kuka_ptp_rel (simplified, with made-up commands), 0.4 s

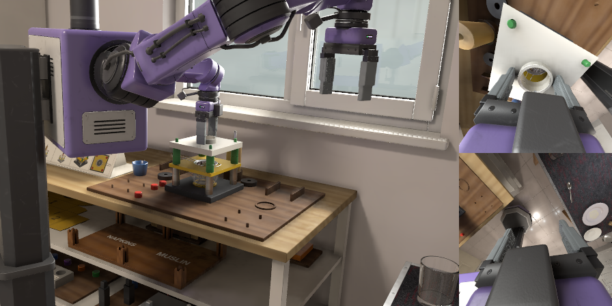R joints 161 65 35 99 -21 -123 66, 450 -400 419, 0 0 -100, 0 -100 0, 94. L joints 78 52 98 105 -61 -111 35, 496 216 192, -1 1 -100, -80 -61 0, 82. Torso joints 822. Base. Camera -255 -1058 515, 54 81 -24, 84 -54 4

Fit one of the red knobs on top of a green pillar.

R: PTP_REL {A1 0.05, A2 0.04, A3 -0.02, A4 0.03, A5 0.01, A6 -0.03, A7 0.03}
L: PTP_REL {A1 1.75, A2 0.33, A3 -0.12, A4 0.63, A5 2.11, A6 -1.42, A7 1.07}
